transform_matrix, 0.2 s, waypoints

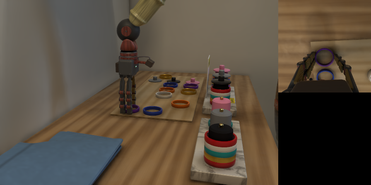R 728 21 28, 0 0 -100, -9 -100 0, 71. Base. Camera 505 1030 372, 17 -95 -27, -98 -18 -1
matrix: 0.995 -0.095 0.002 0.728 -0.095 -0.995 0.003 0.021 0.002 -0.003 -1.000 0.028; gripper: 0.071
base: 0.000 0.000 0.000

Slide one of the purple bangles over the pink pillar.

matrix: 0.995 -0.095 0.002 0.728 -0.095 -0.995 0.003 0.021 0.002 -0.003 -1.000 0.035; gripper: 0.064
